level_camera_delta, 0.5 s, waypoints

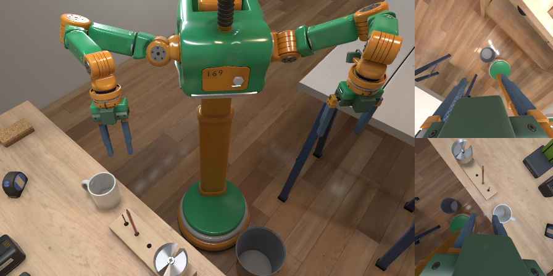R -221 625 486, 5 95 -30, -99 2 -12, 38. L 323 548 491, 0 100 0, -100 0 -7, 80. Camera 854, 1 76 65, 100 -1 0

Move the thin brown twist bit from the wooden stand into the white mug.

R491604416465494497494 L500500500500500500500
